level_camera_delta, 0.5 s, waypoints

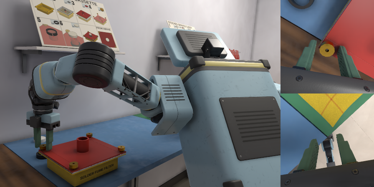R 400 320 1271, 1 100 0, 97 -1 26, 35. L -336 323 795, -1 100 0, 93 1 -38, 41. Base. Camera 410, 1 15 99, 100 -4 0

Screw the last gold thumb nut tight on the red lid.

R500500500 L500500501500500500460 B500500500
